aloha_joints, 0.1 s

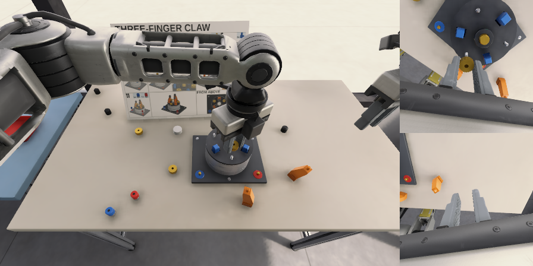R joints 94 78 -90 112 -88 94 17, 379 -367 193, 0 0 -100, 29 -96 0, 22. L joints 86 1 -92 92 87 -88 122, 359 -80 137, 0 0 -100, 50 -86 -1, 24. Torso joints 471. Base. Head 0 52. Camera 115 -1 487, 62 0 -78, 0 -100 0
[1.509, 0.018, -1.603, 1.613, 1.512, -1.543, 2.126, 0.22, 1.645, 1.368, -1.563, 1.959, -1.531, 1.639, 0.296, 0.20, 0.471, 0.000, 0.000, 0.000, -0.001, 0.902]

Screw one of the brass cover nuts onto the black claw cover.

[1.505, 0.010, -1.603, 1.608, 1.509, -1.539, 2.126, 0.00, 1.645, 1.368, -1.563, 1.959, -1.530, 1.638, 0.296, 0.20, 0.471, 0.000, 0.000, 0.000, -0.001, 0.901]
